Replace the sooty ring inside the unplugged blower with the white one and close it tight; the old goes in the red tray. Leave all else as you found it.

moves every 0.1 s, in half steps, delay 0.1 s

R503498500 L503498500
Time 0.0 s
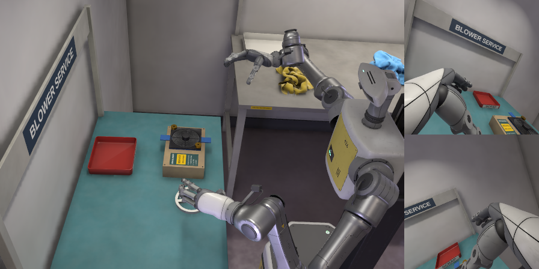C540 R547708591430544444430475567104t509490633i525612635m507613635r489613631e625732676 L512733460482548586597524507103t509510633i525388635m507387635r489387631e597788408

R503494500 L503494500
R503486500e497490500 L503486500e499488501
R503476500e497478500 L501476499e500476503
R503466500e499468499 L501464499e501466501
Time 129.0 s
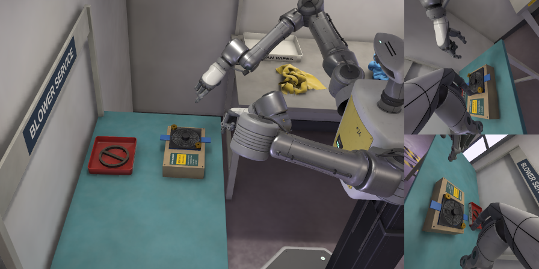C540 R514740591465591524443500418039t512513634i516589635m507547580r489543571e619661634 L538740530465591477555500416039t512487634i516411635m507453580r489457571e541663441

hold
hold
hold
hold
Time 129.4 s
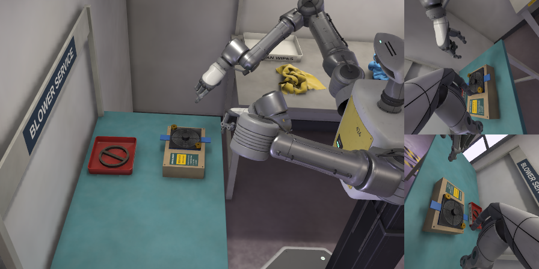C540 R514740591465591524443500418039t512513634i516589635m507547580r489543571e619661634 L538740530464591477555500416039t512487634i516411635m507453580r489457571e541663441

done
